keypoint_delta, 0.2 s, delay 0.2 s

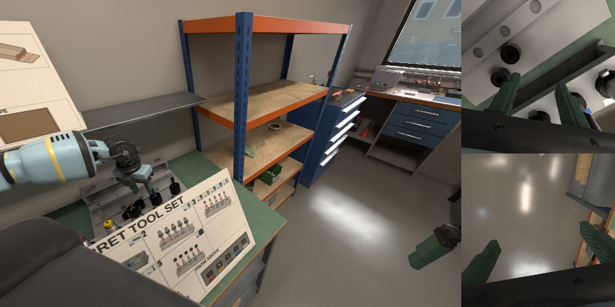R 361 302 86, -1 100 0, -87 -1 50, 110. L -330 479 420, 1 100 5, 99 0 -10, 49. Base. Camera 604, 0 58 81, 100 0 0

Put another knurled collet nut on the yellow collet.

R500500500 L468550509489500532505500451 B500500500
